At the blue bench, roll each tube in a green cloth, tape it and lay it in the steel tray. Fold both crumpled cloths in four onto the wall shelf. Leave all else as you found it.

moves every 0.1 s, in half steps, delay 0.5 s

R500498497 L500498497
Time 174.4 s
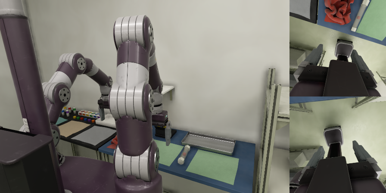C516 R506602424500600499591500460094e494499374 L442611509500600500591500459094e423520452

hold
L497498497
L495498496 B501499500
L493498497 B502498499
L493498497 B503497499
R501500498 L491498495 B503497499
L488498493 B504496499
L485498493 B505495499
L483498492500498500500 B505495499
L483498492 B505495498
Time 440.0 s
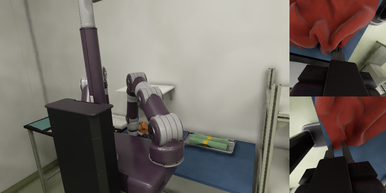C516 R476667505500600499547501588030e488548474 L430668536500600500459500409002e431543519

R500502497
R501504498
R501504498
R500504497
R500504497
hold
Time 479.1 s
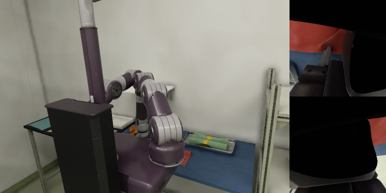C516 R491668505503600500589498454002e497548474 L504668528500600500411500546041e482548505

L500504497500500500492
hold
L498504496500500500493
hold
L500504497498500499494
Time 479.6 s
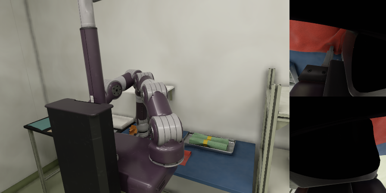C516 R491668505503600500589498454002e497548474 L504668528500600500411500546028e483548505

hold
L498506499
L498504499
hold
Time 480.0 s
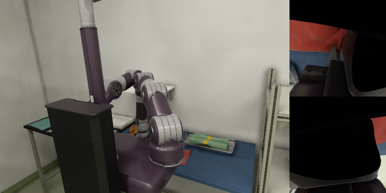C516 R491668505503600500589498454002e497548474 L504668528500600500411499546014e483548505

hold
hold
hold
hold
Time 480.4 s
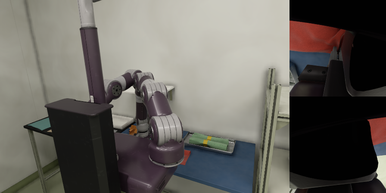C516 R491668505503600500589498454002e497548474 L504668528500600500411500546008e482548505

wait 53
L500498500
hold
hold
L500500497
hold
L500500497500500500497
hold
hold
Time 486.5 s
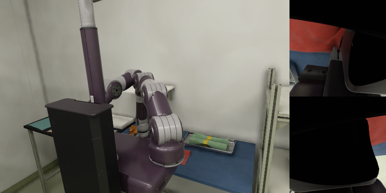C516 R491668505503600500589498454002e497548474 L504668528500600500411500546008e482548505

L500500500500500500504
L500500500500500500495
hold
hold
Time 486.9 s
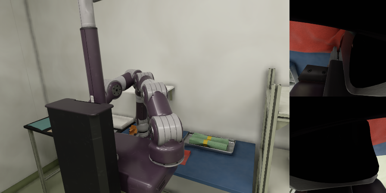C516 R491668505503600500589498454002e497548474 L504668528500600500411500546003e482548505

hold
hold
hold
hold
hold
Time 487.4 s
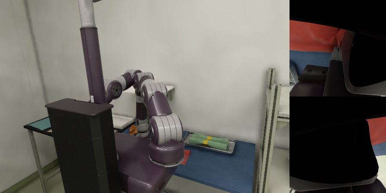C516 R491668505503600500589498454002e497548474 L504668528500600499411500546002e482548505

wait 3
L500500500503500500500
hold
R502500494 L501498498
R505494494 L503494497
R508484491500500503500 L504486495500498500500
R510474488500498503500 L506474492500496500500
R513468484500494503500 L506466489500494500500
R514464486499492502500 L506464489500492500500
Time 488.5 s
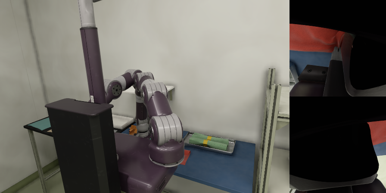C516 R491668505503600500589498454002e497548474 L504668528500600500411500546002e482548505

R517460485499490502500 L506462489500490500500
R519458482500486500500 L507458488500486500500
R522454479500482500500 L504454485499480502500
R525452479498478499500 L504452485499478502500
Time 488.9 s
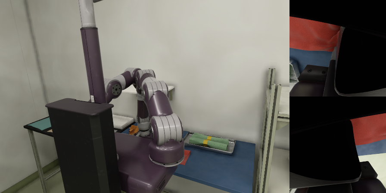C516 R493665503501600500589499455002e498545473 L505664527500600500410500544002e482545504

R521458481498480499500 L504458485500482500500
R517468485500484500500 L504468488500486500500
R509482492 L501482493
L500494497500496500500
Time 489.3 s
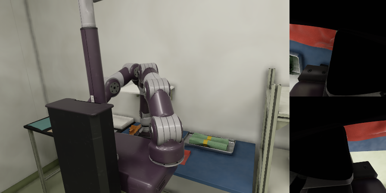C516 R496656500500600501593500464002e502537469 L506656525500600501407500536002e481539500

L500498500500498500500
hold
R500498497
R500500497 L498500499
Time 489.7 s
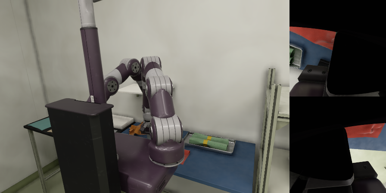C516 R501648496500600501597500476002e505529464 L507648522500600501403500524002e479532496

R493504502500502500500 L496504502500504500500
R485510509500506500500 L492510507500508500500
R477518515500510500500 L487518513500510500500
R472522521500514500500 L483524517500512500500
R468524523500516500500 L482524519500514500500
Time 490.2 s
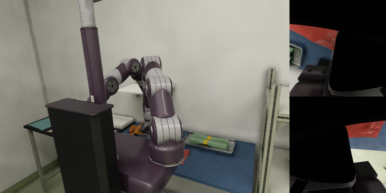C516 R501648496500600500597500476002e505529463 L507648523500600500403500523002e479532496

R466522524502514501500 L479522519500514500500
R467522522502512501500 L479520519503512500500
R465520521502510501500 L478520518503512500500
R465520521502510501500 L475520518500510500500
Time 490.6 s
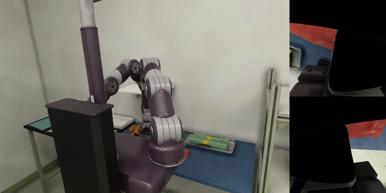C516 R498650498500600500596500472002e503531465 L505650524500600500404500528002e479534498

R467518522500508500500 L474518520500508500500
R467516522500506500500 L474518520500508500500
R465516521502506501500 L474516520502508501500
R469514519502506501500 L475512518
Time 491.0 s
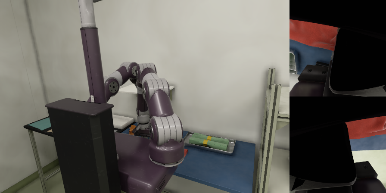C516 R491656504500600500593499462002e499538469 L501656529500600500407500538002e478538502

R473510514502504501500 L479508516503504500500
R474508513502504501500 L479508514
R472508513500504500500 L474510513502504501500
R467508515500504500500 L473508514503504503500
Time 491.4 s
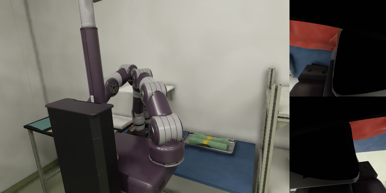C516 R484660509501600499590499456002e494544472 L496660533500600499410500544002e475541507

R470506515 L481504511503502503500
R480504509500502503500
R489500504
hold
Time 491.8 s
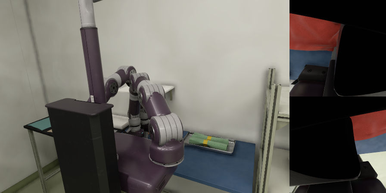C516 R478663513500600500588500453002e491549473 L490663537500600500412500547002e472543510

R501498496500500500500
R501498496
hold
R500496497500500500510 L501498498500498500511
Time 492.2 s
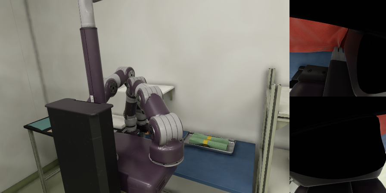C516 R472665517500600500587499451002e487553474 L486664539499600501412498548002e470544512

R497496497 L500498500500494500500
R494496501500500500521 L494498501500490497519
R493496502 L494496501500486497500
R494492501502498501506 L496492499498484499506
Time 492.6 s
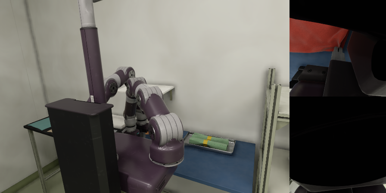C516 R471665517500600500587500451002e487554474 L486664539498600501412498548002e471544512

R498478499502496501500 L500478497498488499500
R505464497500496500506 L504466495500494500506
R511468493500494500500 L508470493
R517482488500494500507 L512482492500498500507
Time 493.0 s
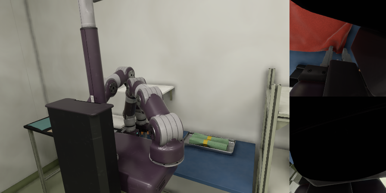C516 R470664517500600500587499451031e487554474 L486664540499600501410499543032e470544512

R531494481500494500500 L524492486
R547496476500494500507 L535496482500498500507
R559498471500494500500 L543498478
R561498469500494500504 L547498476500500500504
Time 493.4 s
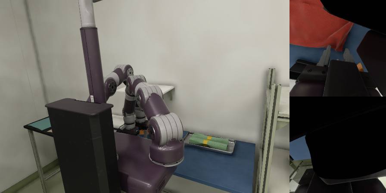C516 R470659518500600500588500453044e487551473 L486660540500600500407500537044e469541511

R557498471498494499500 L544500477
R550500476498494499504 L539500480500500500504
R543504481 L535502485
R541506481501496498503 L534506486501500498503
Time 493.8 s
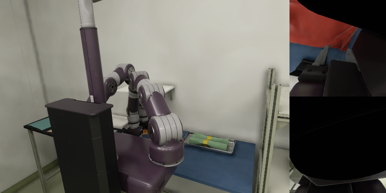C516 R480658513499600500591501458058e493545472 L493658537500600500406500535058e473540508

R539510483501496498500 L533510488
R535512485498496499500 L530510488
R529510490 L526508490498500499500
R519508492500498500500 L516508493
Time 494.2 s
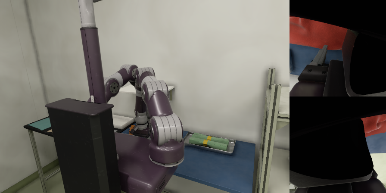C516 R491659508499600500592501462066e499542471 L501659533499600500406499535066e478541505

R509502495 L508502496
hold
L500498497
hold
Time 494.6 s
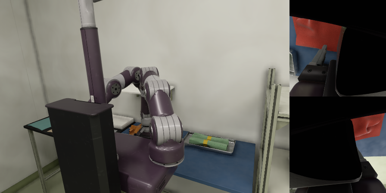C516 R498661505500600499593500464069e503542472 L508661531500600500406500535069e482544503

R500502500 L500500497
R502510501501500498500 L501510498
R502518501 L502520501
R502524501503500500500 L502522501502500501500
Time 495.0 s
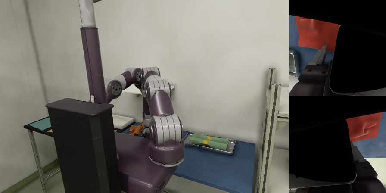C516 R499661505499600500594500465069e504542472 L509662531500600500406500535069e482545503

R502522501504500498500 L502520501
R502512501 L500512500
hold
R500500497502500501500
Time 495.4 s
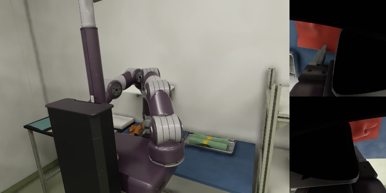C516 R499663505500600500594500465069e504543473 L509663531500600500406500535069e483546504

R500498497
hold
hold
hold
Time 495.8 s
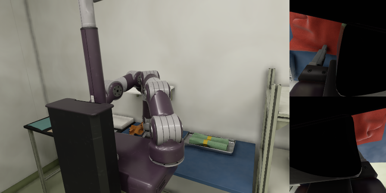C516 R500667506501600502594500465069e504547474 L509667531500600500406499535069e484550505

hold
R500500497 L500500497
R501504498 L500504497
R501506498 L501506498
R498506499 L501506498
R498504499 L500504497
R500504497 L498506499
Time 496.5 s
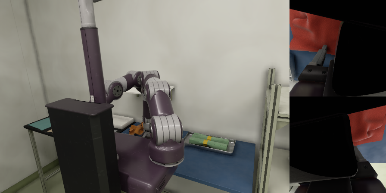C516 R500667506500600502594500465069e504546474 L509667531500600500406499535069e484550505

R500506497
hold
hold
hold
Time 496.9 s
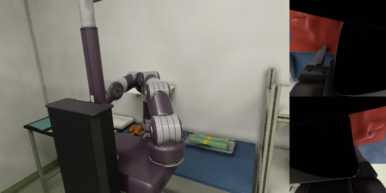C516 R500668506500600502594500465069e504548475 L510668531500600500406499535068e484551505

R500506497501500498500
R500506497504500498500
R500506497504500498500
hold
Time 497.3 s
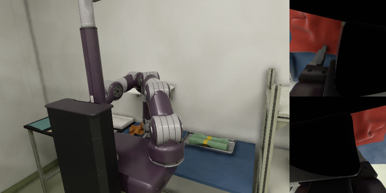C516 R500668506501600502594500465069e504548475 L510668531500600501406500535069e484551505

R500504497501500498500 L498504499
hold
hold
hold
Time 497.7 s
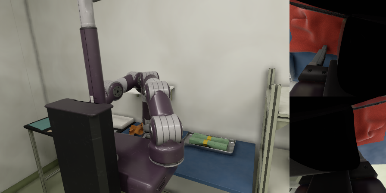C516 R500668506502600505594500465069e503548474 L510668531500600501406500535069e484551505

R500506497500500500490 L500504497500500500490
R500506497500500500490 L500504497500500500490
L498506499
hold
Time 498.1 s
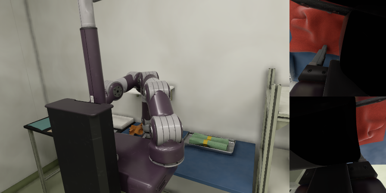C516 R500668506503600505594499465068e503547474 L510668531500600500406500535069e484551505

R501504498500500500492 L498504499500500500492
R501506498
L498506499
hold
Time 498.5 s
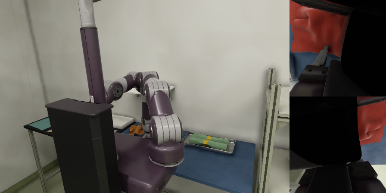C516 R500668506503600506594500465059e503547474 L510668531500600500407500535059e484551505

R500506497500500500490 L500506497500500500490
R500506497500500500490 L500506497500500500490
hold
L497504497
R500504497500500500492 L497504497500500500492
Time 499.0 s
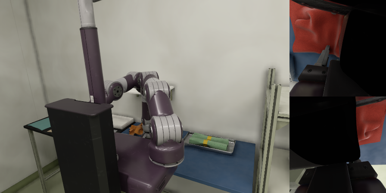C516 R500668506503600506594500465051e503547474 L510668531500600500407500535051e484551505

hold
R501506498 L498506496
hold
hold
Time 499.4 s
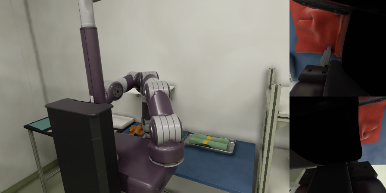C516 R500668506503600506594499465041e503547474 L510668531500600501407500536041e484551505

hold
R500506497500502500490 L500506497499500502490
R500504497500502500490 L500506497499500502490
hold
R503506497 L497504497
R503506497500500500493 L497504497500500500492
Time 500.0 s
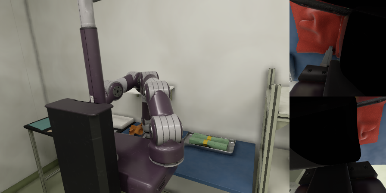C516 R500668506503600506594499465033e503547474 L510668531500600501407500536033e484551505

hold
R500504497
hold
R500506497498500499492 L497506497500500500492
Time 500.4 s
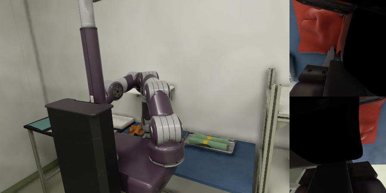C516 R500668506503600506593499464023e503547474 L510668531500600500407500536024e484551505

R500506497498500499492 L497506497500500500492
R500504497500500500495 L497506497500500500495
R500506497499500502495 L498506499500500500495
L500504497
R501506496500500500500
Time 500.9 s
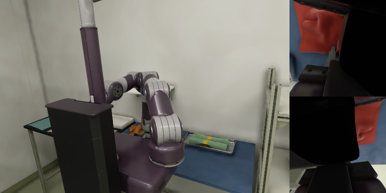C516 R500668506503600505593499464010e503547474 L510668531500600500407500536011e484551505

hold
R500504497500500500490
L498506499
R500506497
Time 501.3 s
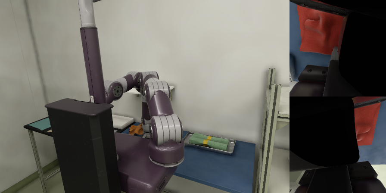C516 R500668506503600505594499465004e503547474 L509668531500600500407500536004e484551505

hold
L498504499
hold
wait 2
R500504497
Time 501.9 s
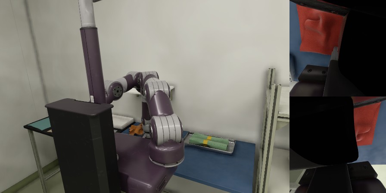C516 R500668506503600506594499465004e503547474 L509668531500600500407500536004e484551505

L500506497
hold
R500506497 L498504499
hold
hold
hold
L498506499
hold
hold
L500504497
hold
hold
R501504496 L498506499
hold
L498504499
R500506497
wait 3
